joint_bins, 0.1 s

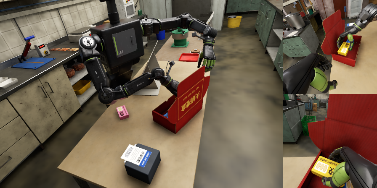R joints 43 11 -61 97 23 -67 71, 490 105 881, -4 47 -88, 100 10 1, 53, tips 14 12 124, 21 80 125, 4 80 125, -12 80 121, -28 79 109. L joints 77 77 -84 100 116 -54 -18, 441 306 965, -21 -28 -94, -81 59 1, 42, tips 15 -18 124, 21 -75 126, 4 -75 126, -13 -75 122, -28 -78 110. Torso joints 438. Base. Camera 990 -511 1455, -70 44 -56, 61 78 -14

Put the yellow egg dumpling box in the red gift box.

123 128 127 121 124 137 127 101 128 128 128 128 128 128 128 128 128 128 128 128 128 128 128 128 128 128 128 128 128 128 112 128 128 128 128 128 128 128 128 128 128 128 128 128 128 128 128 128 128 128
